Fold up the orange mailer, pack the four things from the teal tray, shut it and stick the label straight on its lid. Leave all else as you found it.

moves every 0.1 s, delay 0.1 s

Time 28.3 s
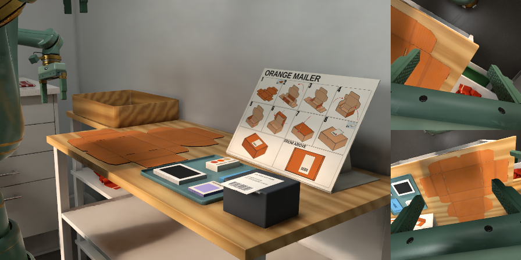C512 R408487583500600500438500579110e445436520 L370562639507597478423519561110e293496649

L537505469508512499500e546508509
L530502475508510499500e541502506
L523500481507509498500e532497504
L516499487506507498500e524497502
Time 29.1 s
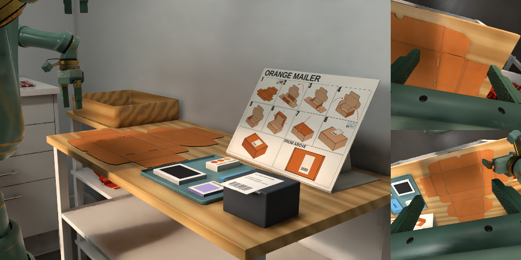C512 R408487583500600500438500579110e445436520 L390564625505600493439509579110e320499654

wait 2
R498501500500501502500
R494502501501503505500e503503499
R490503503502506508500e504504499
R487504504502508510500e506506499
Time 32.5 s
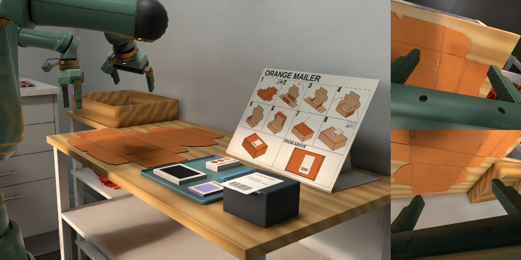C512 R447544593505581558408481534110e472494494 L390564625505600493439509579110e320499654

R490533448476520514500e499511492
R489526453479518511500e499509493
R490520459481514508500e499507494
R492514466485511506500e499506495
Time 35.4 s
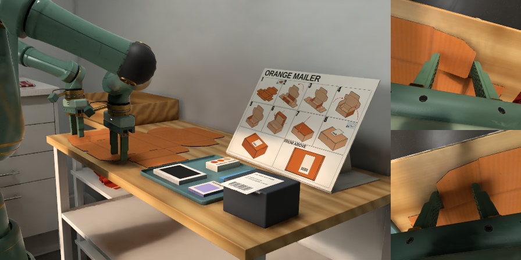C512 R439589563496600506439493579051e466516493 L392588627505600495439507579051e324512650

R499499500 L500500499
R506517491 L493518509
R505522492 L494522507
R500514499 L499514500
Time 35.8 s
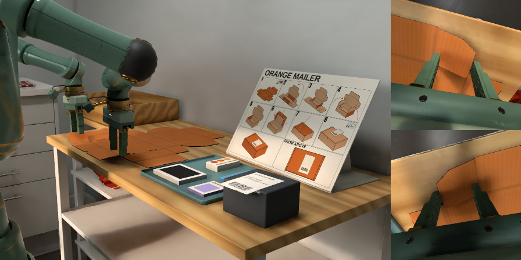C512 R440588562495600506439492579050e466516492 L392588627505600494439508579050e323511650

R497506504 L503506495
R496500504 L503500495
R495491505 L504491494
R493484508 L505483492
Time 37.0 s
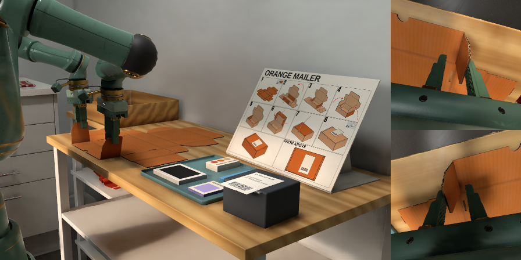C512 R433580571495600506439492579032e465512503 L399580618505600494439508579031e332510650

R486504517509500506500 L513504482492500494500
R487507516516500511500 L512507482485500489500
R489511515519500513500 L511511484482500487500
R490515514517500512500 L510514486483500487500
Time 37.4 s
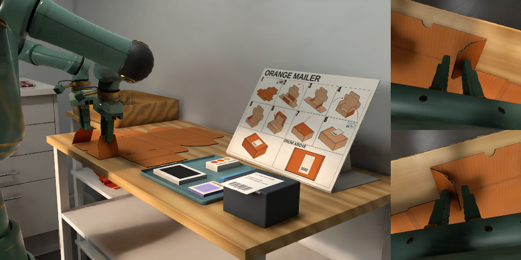C512 R426581579486597518440477577021e462517503 L405581610514597482440522577020e333514649

R492518511511500508500 L508517490489500491500
R495518507506500504500 L506517493495500496500
R497513503 L503513496
R499508501 L501508498
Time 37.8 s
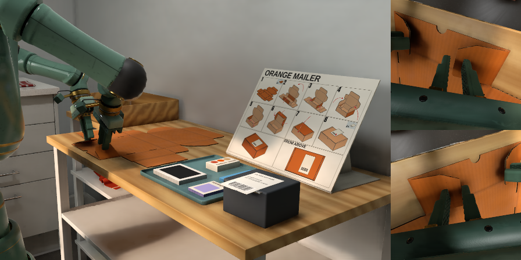C512 R423588584474591533444458572020e459526497 L409588606525591467444542572020e328520646

hold
R500500500499500499500 L500499500
R506483502497501498500 L504483505503498501500
R515466505496502496500 L509466513506497502500
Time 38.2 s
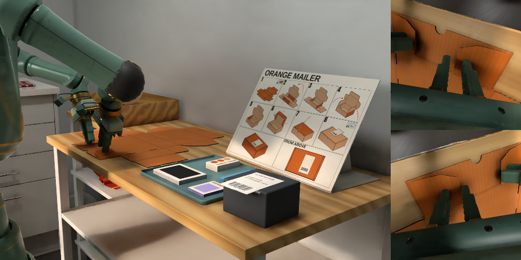C512 R423589584474591533444458571020e458527497 L409589605525591467444542572020e329521645

R530466509495503494500 L517466526507497503500
R543478512495503494505 L524479537507498504505
R551488514494503494500 L529489545508498504500
R552494513494503494511 L529495547508497504511
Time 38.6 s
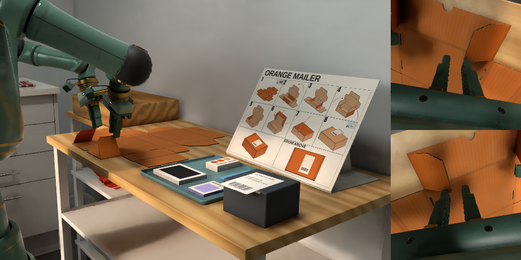C512 R434578588483594528444467576023e462517502 L415578615523594476440533573022e334514648

R553498510495503494500 L525499547508497503500
R553502506495503494508 L522503549508497503509
R554505501495503493500 L518506551508497503500
R555508498495503493509 L515508553508497503508
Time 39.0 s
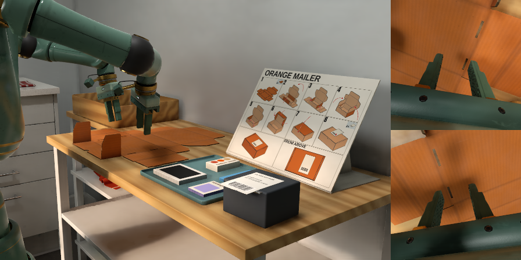C512 R456577593491597521445478581042e462512510 L426577636518598487436521573042e345511647

R554509496495503493500 L513510553508497503500
R551509495495503493500 L512510550508497503500
R532506497497502495500 L507506532506498502500
hold
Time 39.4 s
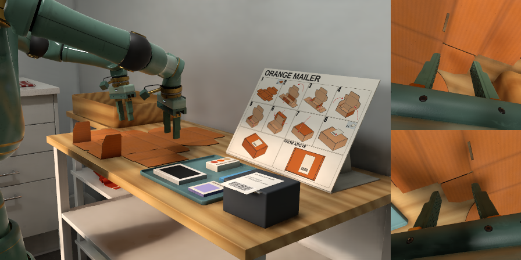C512 R479581592501599513447489584051e460511517 L431581658513599497432511572050e355511643

hold
hold
hold
hold
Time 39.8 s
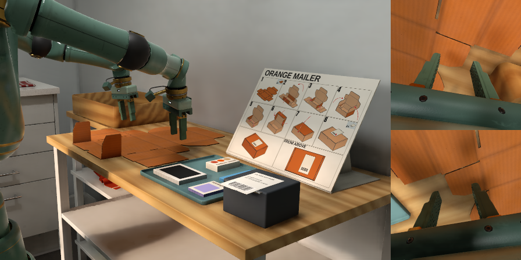C512 R482582592503599513447491584051e459511518 L431581661512599500431508572050e357510642

R501517503499500500500 L501517503
R502532506 L502531505
R501533505 L502532504
R501521502 L501521502
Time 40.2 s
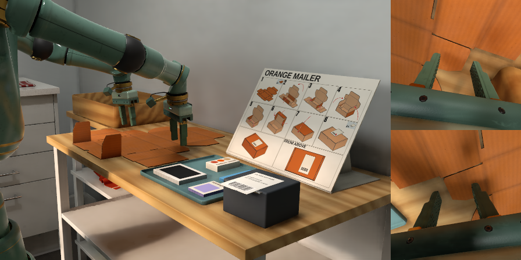C512 R482589594502599512447491585051e454513523 L432588662512599500431508572050e360513639

R498510502 L502510497501500499500
R496505505 L503505495
R495505506 L504505493
R494503507501501501500 L505504492
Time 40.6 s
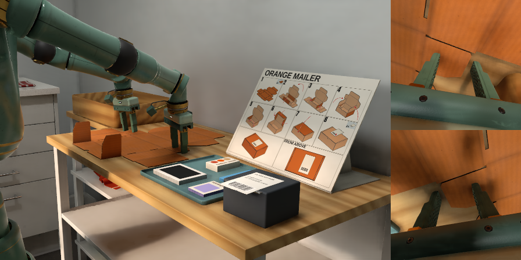C512 R482593594504599511447493585052e450515528 L432593662512599502431507572051e362515636

R494499507 L505500491
R495495506 L504495492
R497488504 L503488495
R495481506 L505481493e498489507
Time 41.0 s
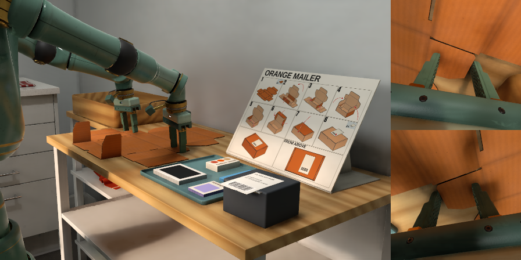C512 R481593596504599510448493585051e450515528 L433593661511599502431507572051e362515636

R492478509 L506478490
R492481510 L507482489
R498500501 L501500498
R505518491 L494519507
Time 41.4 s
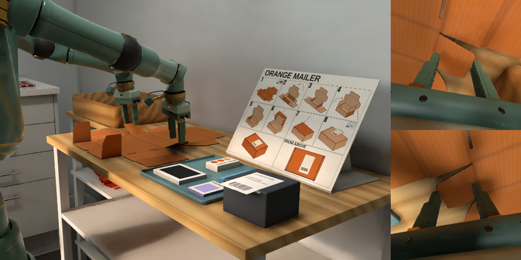C512 R480585597504599510448494585052e453512526 L434584659512599502431507572051e361511639

R504522492 L495523506
R501514499 L500513500
R496505504 L503505495
R495500505 L503500495
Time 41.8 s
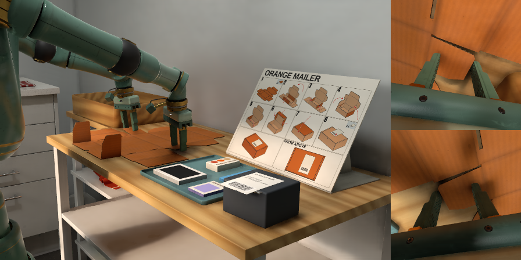C512 R482592595503599511448492585051e451515527 L433592661512599500431508572050e362514637

R494492506502497498500 L504492493502502498500
R492484508504494496500e514495485 L505484490503505495500
R489481510505493495500 L506480487503507493500
R487482512505494495500 L508482484503507493500
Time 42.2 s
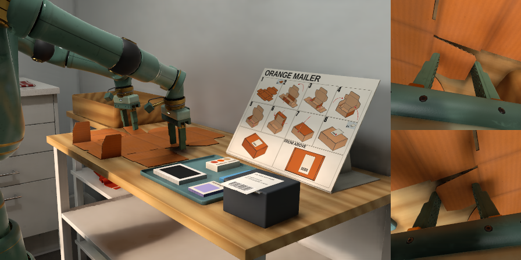C512 R481589596507599513444493583052e453514524 L434589660514599504434507574051e359513639

R486485515505495495500 L510485482502505494500
R485487516505497496490 L511487481502503494490
R487488516 L511489483
R487490516502499499480 L512491482500501498489
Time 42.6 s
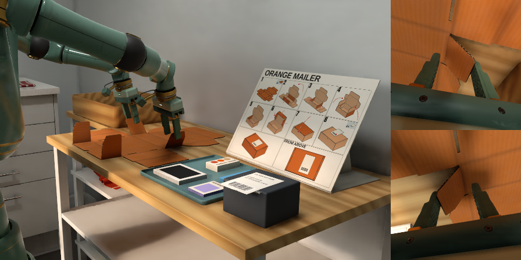C512 R477583601513597519438493578051e456512521 L437582655522597507440508579050e355511642

R487495517 L513495482
R487501517502499501489 L513500482498501499489
R487505518508498506500 L512504482492502494500
R487507517515496511500 L511507483486504489500
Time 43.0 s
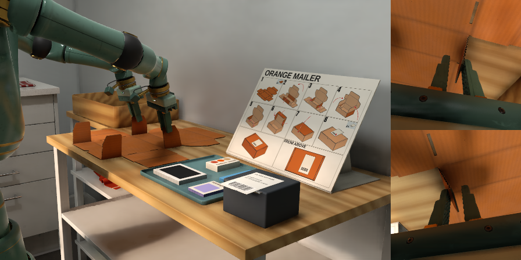C512 R470580609513597522437491577020e453511526 L443580647525597507441510580020e359511640

R489511515518495513500 L511511484483505487500
R490515513517495512500 L510514486484505487500
R492517510511497507500 L507517489489503492500
R494517507505499503500 L505520493
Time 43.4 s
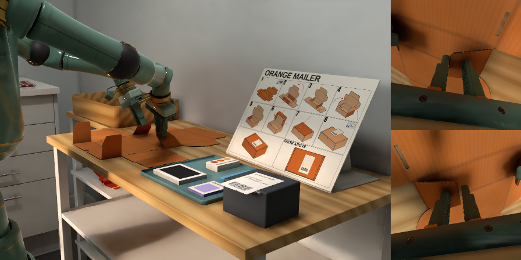C512 R466584614497591540436467570020e451518523 L448583641539591487449533579022e356518638

R497513504 L503515496499501499500
R499508501 L501508498
L500504499
R499505500499500500500 L499501499
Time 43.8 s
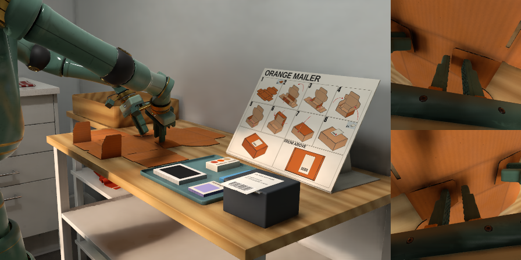C512 R464589617492588547437459566020e448520525 L450589638544588480453541578020e358521635

R497497498496500500500 L490483498501504501500
R496489496492500499500 L479465498503509502497e478481524
R494481493491501499500 L465464505507519503500
R492479491491501499500e509484501 L453477510510529504497
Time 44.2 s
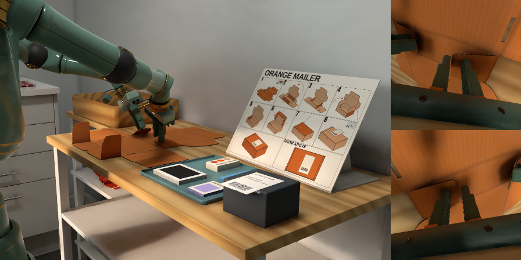C512 R463589617492590543437462567020e449519526 L447585638543588480456540580019e353518640

R492481489490501499500e509484500 L448488515511535505500
R491483487490501499500 L447493516512536505496
R489487484490501499500 L445496509512535505500
R487490482490501499520 L445498498512535506500
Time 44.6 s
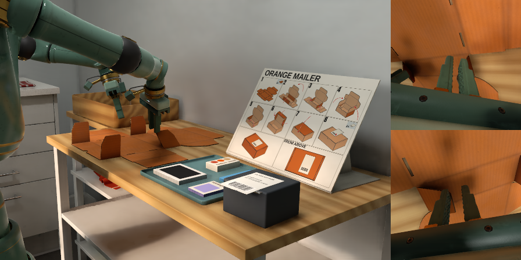C512 R460580612495596529437474573020e453513525 L426576643527594479497523597010e340512648

R484493483490501499500 L447500486512536506500
R483497485490501499526 L451502477512535505496
R481501490489501499500 L453503473512535505500
R480504496489501499525 L453503471512534506495
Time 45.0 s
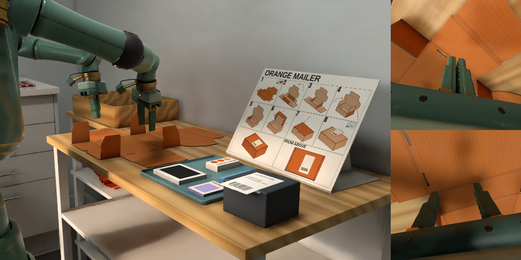C512 R454577605498599516437486577066e454511525 L404576638511599487544507589003e327509651

R480507502490501499500 L454504468510529505500
R483509505491501499500 L460505465507521503500
R490506504 L480509458504512502500
R496502502498500500500 L499512454
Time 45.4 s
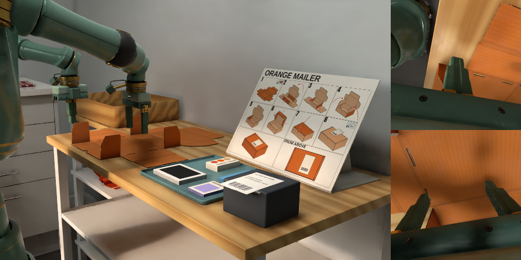C512 R447580605499600503438497579091e447510533 L388577626502600498574500567000e320509651

R501500499 L506508468
L503502487
hold
hold
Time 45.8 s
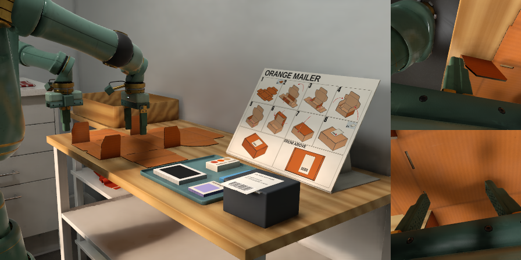C512 R445581606500600500439500579091e446510535 L387581611500600500579499562000e327514649

hold
hold
hold
hold
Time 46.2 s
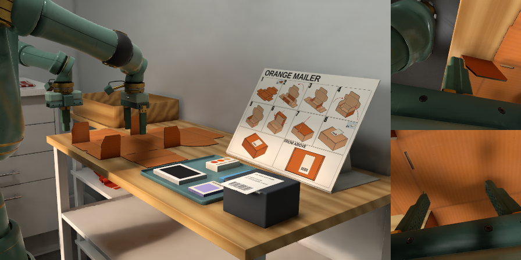C512 R445581606500600500439500579091e446510535 L387581611501600500579500562000e327514649

R500499499
hold
hold
hold
R499520498 L501502498
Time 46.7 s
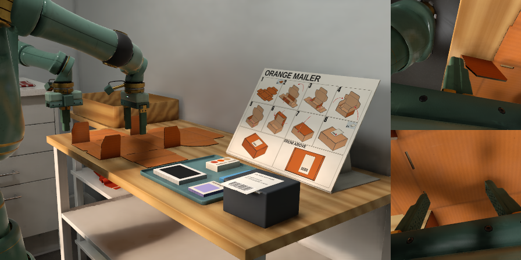C512 R445580606500600500439500579091e446510535 L387581611501600500579500562000e327514649

R498538496500500499500 L502504498
R497537496 L503505498500500501500
R498525498 L503504498
R499513499 L504500500
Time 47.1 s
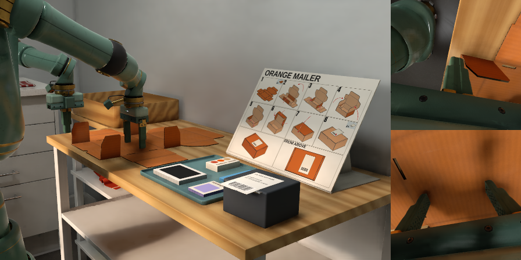C512 R445593604500600499439501579090e442516535 L388583611500600500579500562000e328515649

L506496503
L509491507
L511487508
L514485511
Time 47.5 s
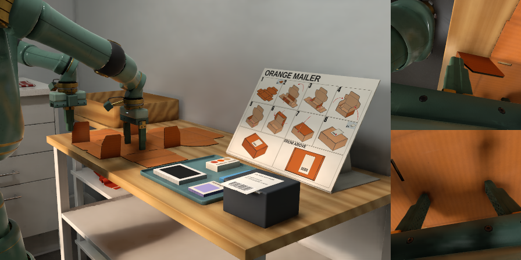C512 R444593605500600500439500579090e441516535 L391580612500600500579500562000e330514649

L517486513
L520488515
L522490517
L524495518
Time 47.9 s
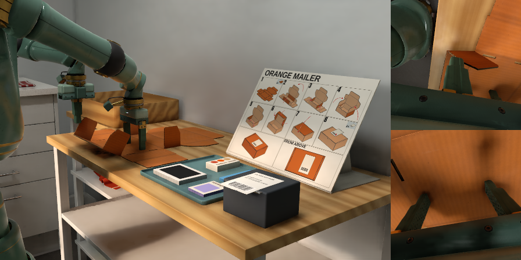C512 R444593605500600500439500579090e441516535 L397575617499600500579501562000e333511650

L524499518
L522504517
L520507516
L517509513
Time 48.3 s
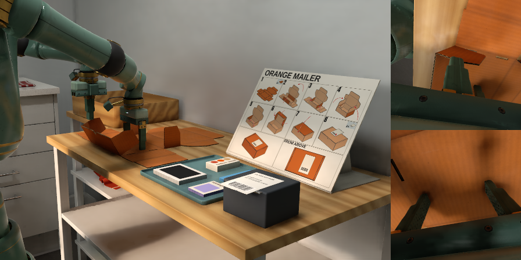C512 R444593605500600500439500579090e441516535 L406574624499600500579501562000e339510649

L514510511
L508508507
L506502505
L513487510502500498500
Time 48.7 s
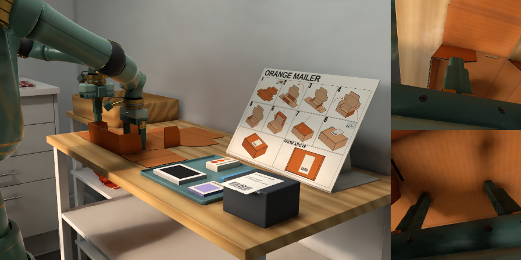C512 R444593605500600500439500579090e441516535 L411576627500600500579500562000e342511648

L526473519504500495500
L538476527504501494500
L544490532504500495500
L547497534504500495500
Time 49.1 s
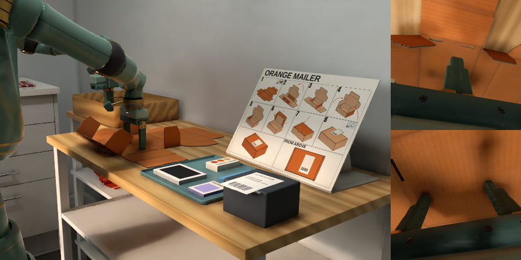C512 R444593605500600500439500579090e441516535 L422568636505600504579493561000e347507647

L548499535504500494500
L548499535504500494500
L547503534505500494500
L540517529505500494500
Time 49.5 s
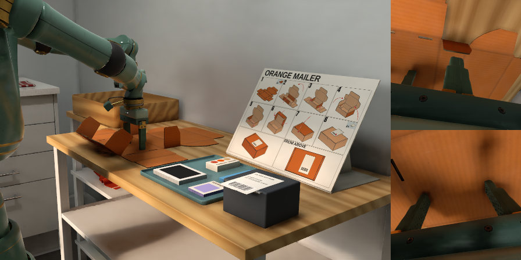C512 R444593605500600500439500579090e441516535 L442567651512599509578485561000e361507640

L529532522505500494500
L515537513504500494500
L506532505504500495500
L498519500
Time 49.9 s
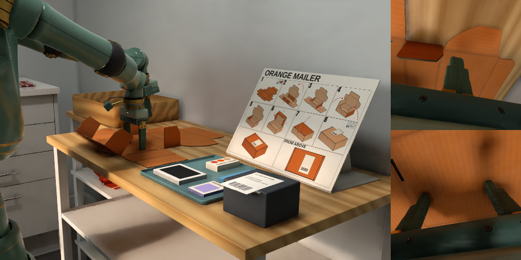C512 R444593605500600500439500579090e441516535 L451578659518597514577478560000e374510629

L494506496502500498500
L493497496
L493493496501500499500
L493490495501500498500e484496516
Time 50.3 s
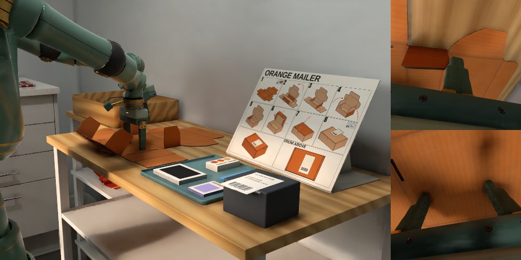C512 R444593605500600500439500579090e441516535 L449581657521596517576473559000e370513632

L491489493501500498500
L488488491501500498500
L486489490501500498500
L484491488501500498500
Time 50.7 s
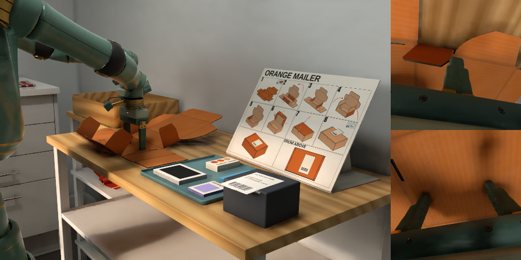C512 R444593605500600500439500579090e441516535 L445576654525595520575468558000e362512638

L482493487501500498500
L481496486501500498500
L481499487501500498500
L482502487501500498500
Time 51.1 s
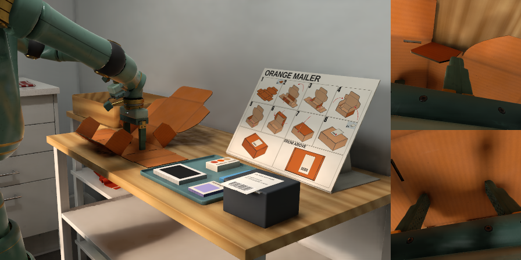C512 R444593605500600500438500579090e441516535 L439572650529593523573464557000e353511644

L482505487501500499500
L484508488501501499500
L486509489501501499500
L489509492500500499500
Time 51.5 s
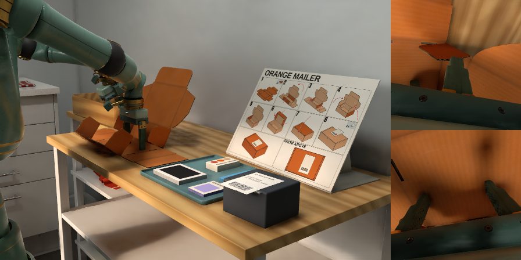C512 R444593605500600500438500579090e441516535 L432573644533591526572458556000e345513646

L492509495
hold
L499506499500500501500
hold
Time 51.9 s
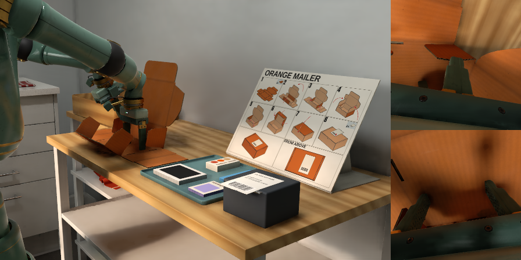C512 R444593605500600500438500579090e441516535 L429574642534590526571457556000e342514646

hold
L501504501
R499504498499500500479 L500504501
R498485494 L498504498
R497464489500498500460e527483483 L495504495
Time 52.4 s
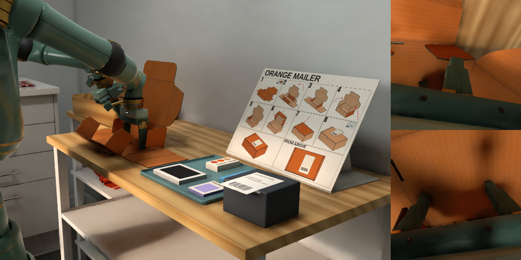C512 R444593605500600500438500579076e441516535 L429574641533590526571457556000e342514646

R493452481500492500460e534476477 L493505493
R487455472499485500461 L492506494
R480465463499482500500
R476475457499481501500 L498504499500500500500
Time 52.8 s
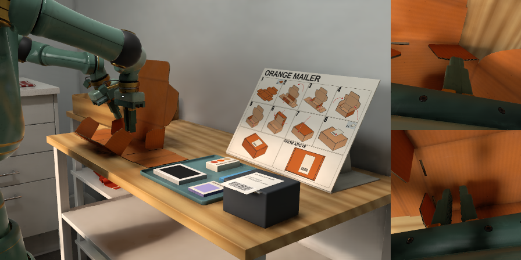C512 R442577597501600501430500571000e454509526 L426575639533590526571457555000e340515647

R476483452498481501500
R481490453498483501500
R492504462498488501500
R503515475499494500500
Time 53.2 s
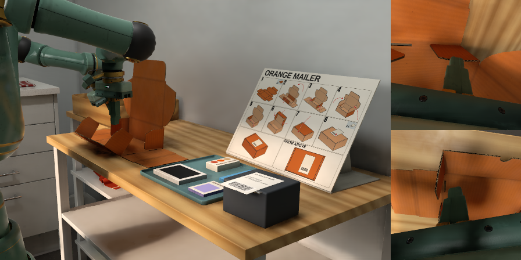C512 R433569578501600501414500551000e464505512 L426576639534590527571457555000e340515647

R511513492499498500500
R513506503
R514502510
R515503512
